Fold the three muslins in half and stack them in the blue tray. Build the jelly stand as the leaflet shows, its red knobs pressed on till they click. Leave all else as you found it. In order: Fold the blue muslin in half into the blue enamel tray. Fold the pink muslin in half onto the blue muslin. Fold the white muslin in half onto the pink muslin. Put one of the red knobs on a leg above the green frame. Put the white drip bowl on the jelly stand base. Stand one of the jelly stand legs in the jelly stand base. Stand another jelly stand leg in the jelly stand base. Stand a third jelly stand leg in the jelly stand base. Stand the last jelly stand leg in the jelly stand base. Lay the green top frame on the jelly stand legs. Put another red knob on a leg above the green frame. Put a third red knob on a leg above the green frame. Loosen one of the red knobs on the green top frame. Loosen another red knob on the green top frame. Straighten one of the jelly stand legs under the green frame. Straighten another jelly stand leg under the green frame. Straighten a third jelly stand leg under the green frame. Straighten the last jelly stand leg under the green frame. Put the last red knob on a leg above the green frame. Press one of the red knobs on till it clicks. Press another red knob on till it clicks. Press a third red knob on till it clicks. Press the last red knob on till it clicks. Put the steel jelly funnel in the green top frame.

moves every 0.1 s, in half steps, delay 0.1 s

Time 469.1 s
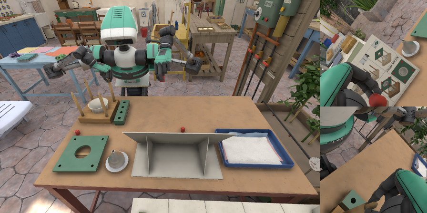C539 R414620469503600496599498516000t515537624i516557625m507545563r490543556l478542551e318609486 L500592423509598485535511593017t515471624i524440625m506439625r490457556l478458551e553608486

R499512498
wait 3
R498512501
R498514501
R497518499
hold
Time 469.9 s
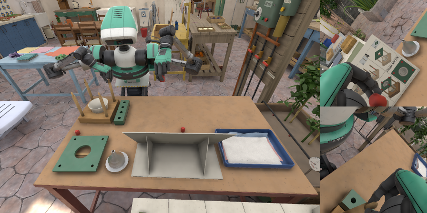C539 R414620469503600495599497516000t515536624i516557625m507545563r490543556l478542551e318609486 L500592423509598485535511593017t515471624i524440625m506439625r490457556l478458551e553608486

R497520499
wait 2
R497514499t501507498i501494498
R497508499t500501500i500500501
R499504498t500499500i500501500
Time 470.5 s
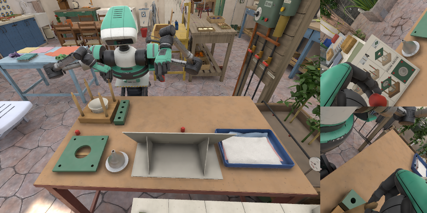C539 R414620469504600496599497516000t515536624i516557625m507545563r490543556l478542551e318609486 L500592423509598485535511593017t515471624i524440625m506439625r490457556l478458551e553608486

R500500500t500498500i500502500
Rt500498500
Rt500497500i499503500
R500500500t500493500i499508500m500498503r500498504l500499503
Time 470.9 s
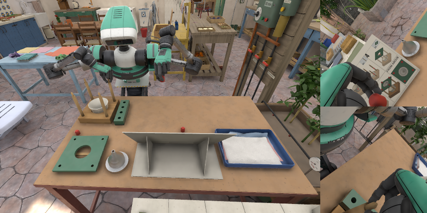C539 R414620469503600496599498516004t515533624i516559625m507545563r490543556l478542551e318609485 L500592423509598485535511593017t515471624i524440625m506439625r490457556l478458551e553608486

Ri499509500m500498505r500499504
Ri499506500m500499507r500498507l501498506
Ri500501500m500500506l500499503
Rm500500503r500500503
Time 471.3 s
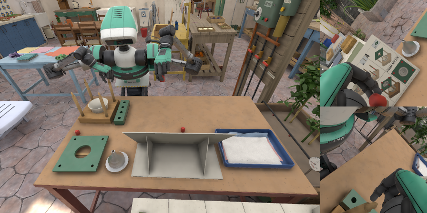C539 R414620469503600496599498516013t515527624i515568625m507543569r490541562l478540555e318609485 L500592423509598485535511593017t515471624i524440625m506439625r490457556l478458551e553608486

R500490500t500494500i500505500m500500502r500500502l500500502e498492501
R501474502t500489500i500511500m500500502r500500502
R501458502t500484500i500515500
R501448502500502500500t500483500i500517500m499501502r500500502l501500502 L500500500
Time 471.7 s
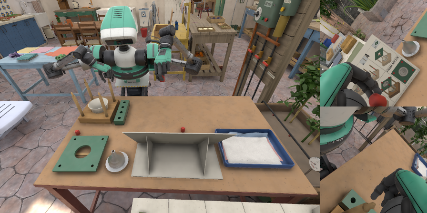C539 R414617469503600496599498516025t515519624i515575625m507543572r490541565l478540558e319607484 L500592423509598485535511593017t515471624i524440625m506439625r490457556l478458551e553608486

R496444491500512500500t500483500i500517500
R492446479503524501500i500511500
R488454462503532503500m500500501
R482464449504536505500l500499500
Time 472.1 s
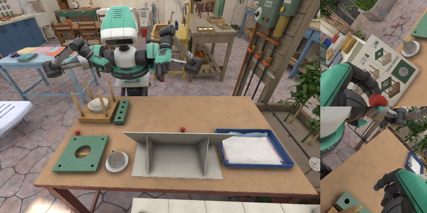C539 R413606466502600497600498505053t515501624i515594625m506544574r490541566l479540559e321603482 L500592423509598485535511593017t515471624i524440625m506439625r490457556l478458551e553608486

R480474441504536505500e502480499
R479484440503536503500e498482505
R482492443501536504500
R483498444499536503500
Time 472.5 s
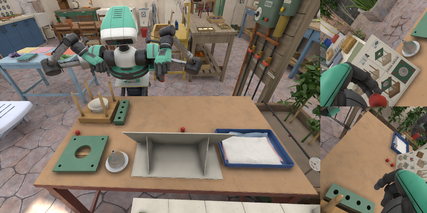C539 R409601454499600500598501480054t515500624i515594625m506544574r490541566l479539559e321599482 L500592423509598485535511593017t515471624i524440625m506439625r490457556l478458551e553608486

R484500446497536503500
R484500446497536503500
R484498446499536503500
R485500446498536501500
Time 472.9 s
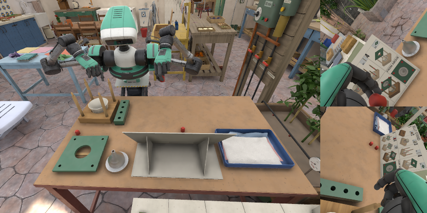C539 R406601443497600500590503456054t515500624i515594625m506544574r490541566l479539559e321598481 L500592423509598485535511593017t515471624i524440625m506439625r490457556l478458551e553608486

R485500444498536501500
R487500443497536503500
R486500441497536503500
R489500442496536501500
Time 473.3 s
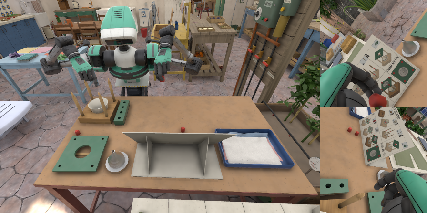C539 R403601432496600500576503435054t515500624i515594625m506544574r490541566l479539559e323597479 L500592423509598485535511593017t515471624i524440625m506439625r490457556l478458551e553608486

R489500442498536501500
R490500442499536503500e516484485
R490502442497536503500
R492500441497536503500
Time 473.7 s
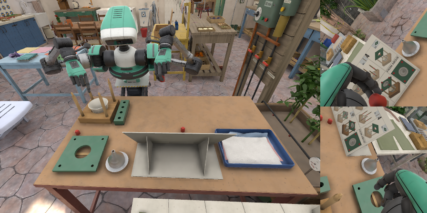C539 R401601419495600501557503418054t515500624i515594625m506544574r490541566l479539559e326594476 L500592423509598485535511593017t515471624i524440625m506439625r490457556l478458551e553608486

R494506440499536503500
R495512438499536503500 Lt502480493
R495522438497536503500
R495528438496536501500
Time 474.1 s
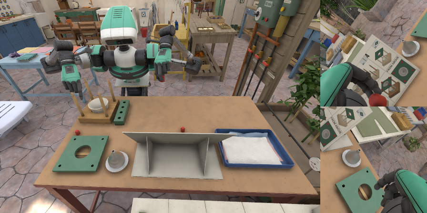C539 R399603407494600502535504406054t515500624i515594625m506544574r490541566l479539559e332593471 L500592423509598485535511593017t515471624i524440625m506439625r490457556l478458551e553608486

R495534438496534501500
R495538438497536503500
R497540441497534503500e530502478
R498538445499530503500e531500480
